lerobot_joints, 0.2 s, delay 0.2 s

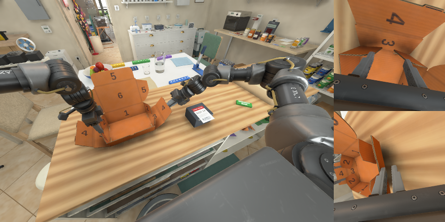R joints 96 57 -109 108 -33 7 -31, 569 -243 85, 33 60 -73, 1 -77 -63, 12. L joints 109 14 -117 90 -67 16 76, 571 137 92, 5 0 -100, 100 0 5, 64. Torso joints 690. Base. Head -24 46. Camera 123 -33 547, 63 -28 -72, -41 -91 0
{"right_j1.pos": 96.3, "right_j2.pos": 57.0, "right_j3.pos": -109.0, "right_j4.pos": 107.6, "right_j5.pos": -33.3, "right_j6.pos": 7.2, "right_j7.pos": -31.5, "right_grip.pos": 11, "left_j1.pos": 109.3, "left_j2.pos": 14.1, "left_j3.pos": -116.8, "left_j4.pos": 90.2, "left_j5.pos": -67.4, "left_j6.pos": 16.0, "left_j7.pos": 75.7, "left_grip.pos": 58, "t1.pos": 689.9, "forward.pos": 0.0, "left.pos": 0.0, "turn_left.pos": 0.0, "pan.pos": -24.1, "tilt.pos": 46.1}

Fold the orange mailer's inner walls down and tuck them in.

{"right_j1.pos": 97.4, "right_j2.pos": 54.8, "right_j3.pos": -108.0, "right_j4.pos": 109.6, "right_j5.pos": -31.0, "right_j6.pos": 6.7, "right_j7.pos": -26.0, "right_grip.pos": 50, "left_j1.pos": 108.7, "left_j2.pos": 13.5, "left_j3.pos": -116.9, "left_j4.pos": 90.1, "left_j5.pos": -67.1, "left_j6.pos": 15.3, "left_j7.pos": 76.2, "left_grip.pos": 46, "t1.pos": 689.5, "forward.pos": 0.1, "left.pos": 0.0, "turn_left.pos": 0.0, "pan.pos": -24.1, "tilt.pos": 46.1}
